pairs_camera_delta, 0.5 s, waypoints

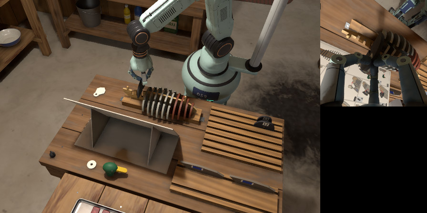R -76 -114 1201, 2 64 77, 96 21 -21, 5, tips 0 -14 132, 5 6 132, -8 6 131. Base. Camera 1882, 2 -63 -77

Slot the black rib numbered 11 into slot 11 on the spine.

position x=-1 y=+25 z=+31 rotation rx=-0.2 ry=+0.1 rz=+0.4 grip=-5 thumb thumb_x=+0 thumb_y=+8 thumb_z=-4 index index_x=-8 index_y=-8 index_z=-8 middle middle_x=+8 middle_y=-5 middle_z=-6 | base forward=+0 left=+0 turn_left=+0.0
